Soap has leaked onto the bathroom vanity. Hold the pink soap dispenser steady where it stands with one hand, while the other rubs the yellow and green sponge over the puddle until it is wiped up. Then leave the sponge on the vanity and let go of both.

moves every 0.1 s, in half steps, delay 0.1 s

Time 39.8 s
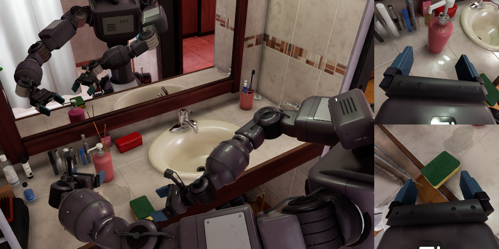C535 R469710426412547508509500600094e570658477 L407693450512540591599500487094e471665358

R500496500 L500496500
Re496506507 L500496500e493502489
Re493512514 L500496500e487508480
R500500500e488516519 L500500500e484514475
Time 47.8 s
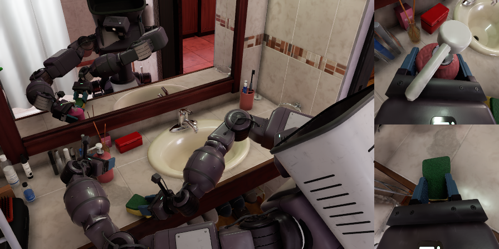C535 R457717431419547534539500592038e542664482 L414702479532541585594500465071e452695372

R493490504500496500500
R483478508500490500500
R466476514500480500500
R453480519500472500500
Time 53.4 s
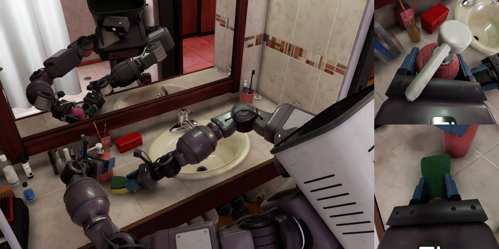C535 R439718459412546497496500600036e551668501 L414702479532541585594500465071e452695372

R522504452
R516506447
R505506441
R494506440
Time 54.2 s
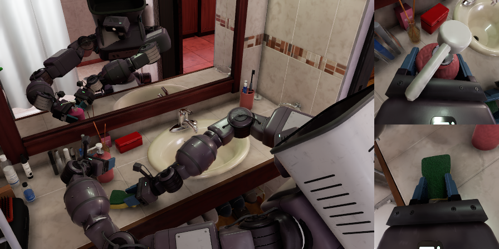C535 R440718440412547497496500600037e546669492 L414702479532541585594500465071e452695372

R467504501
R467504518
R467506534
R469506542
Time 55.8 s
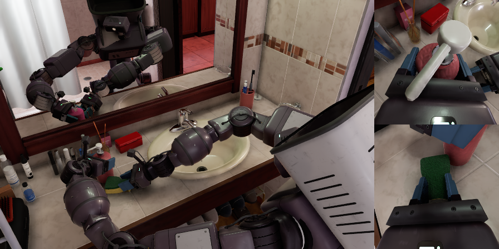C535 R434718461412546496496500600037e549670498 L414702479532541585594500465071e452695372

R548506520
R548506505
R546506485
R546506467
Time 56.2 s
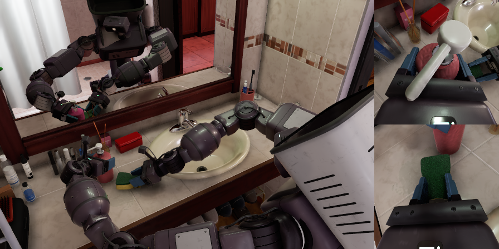C535 R443718465411546496496500600037e556669507 L414702479532541585594500465071e452695372

R543504449
R543504439
R542504433
R539502431
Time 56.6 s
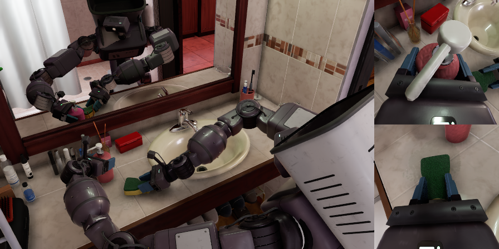C535 R452718456412547497496500600037e557670509 L414702479532541585594500465071e452695372

R534500433e486494483
R526498443
R515500466
hold
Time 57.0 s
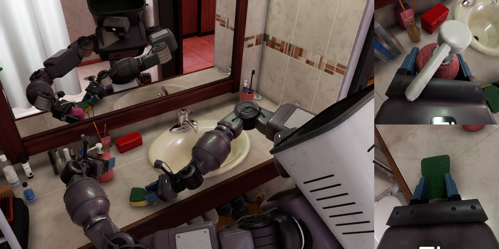C535 R459718443412547497496500600036e555669506 L414702479532541585594500465071e452695372

hold
hold
hold
hold
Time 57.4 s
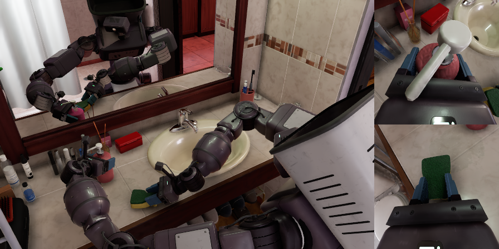C535 R460718442412547497496500600036e555669506 L414702479532541585594500465071e452695372

hold
R493502506500500498500
R485504516
R475504526501500496500
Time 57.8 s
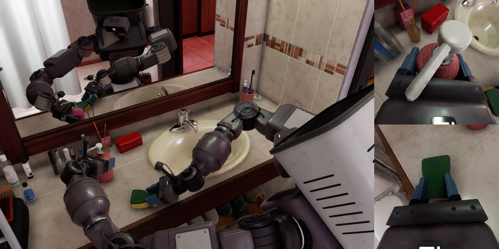C535 R459718442412547497496500600036e554669506 L414702479532541585594500465071e452695372

R469506536501500494500
R464504541
R463504544
R466504539
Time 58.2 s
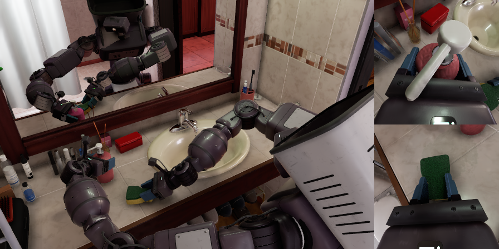C535 R454718448413550496495500600036e554668506 L414702479532541585594500465071e452695372

R472502531
R479502523
R486504518
R492504510
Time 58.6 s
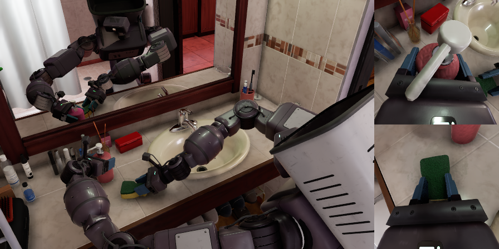C535 R448718454413550496496500600036e554668505 L414702479532541585594500465071e452695372

hold
hold
hold
hold
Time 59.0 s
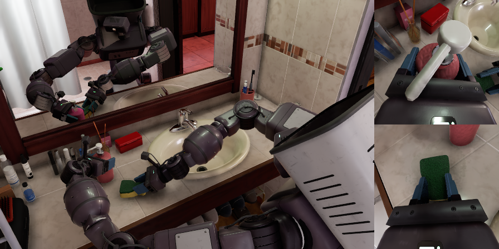C535 R447718455413550496496500600036e554668505 L414702479532541585594500465071e452695372

R493504512
R485504522
R475506533
R468506538
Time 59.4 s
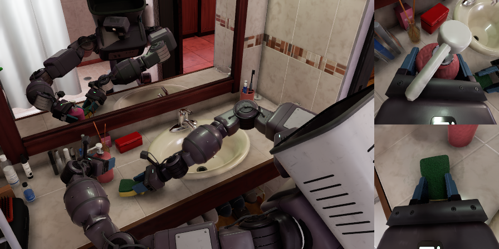C535 R446718457413550496495500600037e554668505 L414702479532541585594500465071e452695372

R464506539
R465506535
R471506525
R477506518
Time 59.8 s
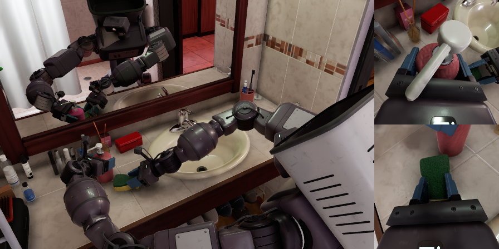C535 R439718464413550496495500600037e552667503 L414702479532541585594500465071e452695372

R482506504
R488506494
R491504490
R493504487
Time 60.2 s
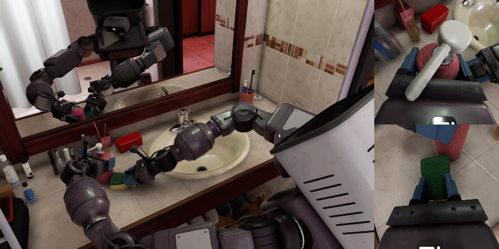C535 R435718465413550496496500600037e551667500 L414702479532541585594500465071e452695372

R492506485
R490506484
R488506484
R489504486
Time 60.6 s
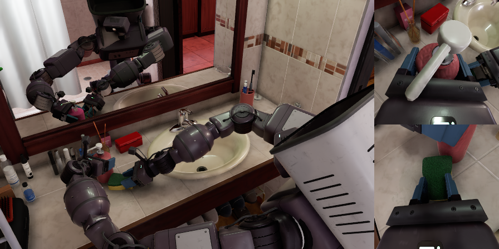C535 R434718463413550497496500600037e549668498 L414702479532541585594500465071e452695372

R487504487
R484506485
R483506488
R483504490
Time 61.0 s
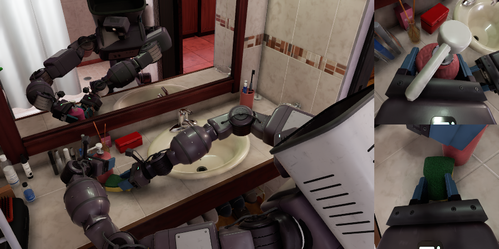C535 R431718460413550497496500600037e547668494 L414702479532541585594500465071e452695372

R483504490
R485504489
R496506484
R512506481
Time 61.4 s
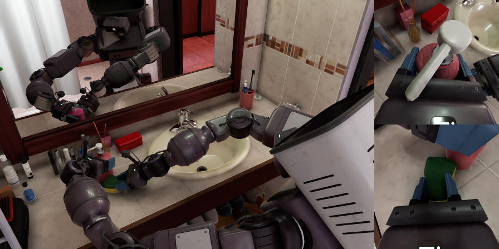C535 R429718459413550497496500600037e545668491 L414702479532541585594500465071e452695372

R535504482
R554502485
R564502493
R564502500
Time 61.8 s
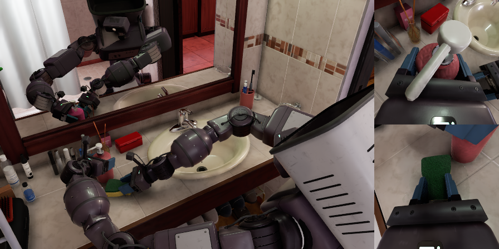C535 R435718455413549497496500600037e548668496 L414702479532541585594500465071e452695372

R552500504500500498500
R538500504
R521500503
hold
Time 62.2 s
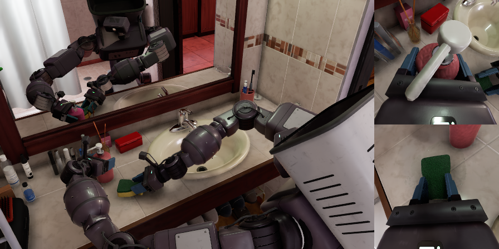C535 R446718455413550496496500600036e553667504 L414702479532541585594500465071e452695372

hold
hold
hold
hold
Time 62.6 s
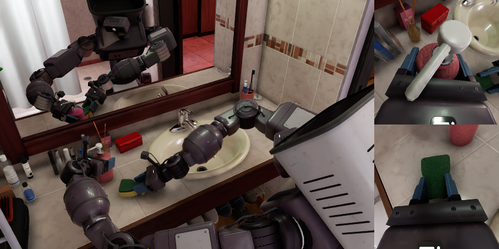C535 R447718456413550496496500600036e554667505 L414702479532541585594500465071e452695372

hold
R502502500500500500539 L500500500500500500516
hold
hold
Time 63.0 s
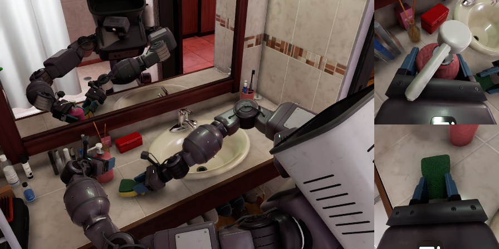C535 R447718456413550496496500600036e554667505 L414702479532541585594500465071e452695372

hold
hold
hold
R498500500500500500519 L500500500500500500507
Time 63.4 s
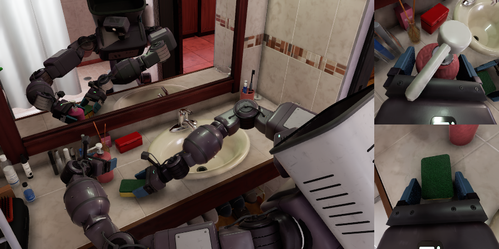C535 R447718456413550496496500600075e554667505 L414702479532541585594500465087e452695372

R502492500 L496498493
R506482499 L492492481
R510464500 L488484466
R515452501 L483476453
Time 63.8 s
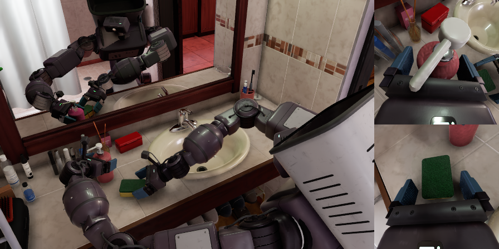C535 R447716456413550496496500600094e554666505 L413701477532541585594500465094e451695370

R521440501e516446509 L478472439
R527432502 L473466430
R529432499 L473466430
R527442500e522462513 L478470440
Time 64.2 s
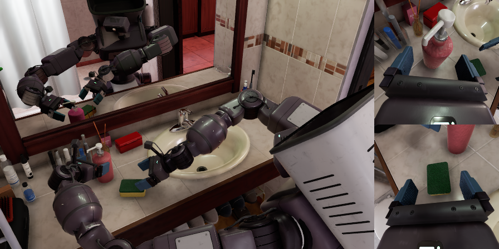C535 R452704456413550497496500600094e558655508 L408695465532541585594500465094e451691362

R521458501e518482514 L481482455
R515468501e513494513 L486484468
R508480500e508498508 L493490479
Re503500503 L498498492
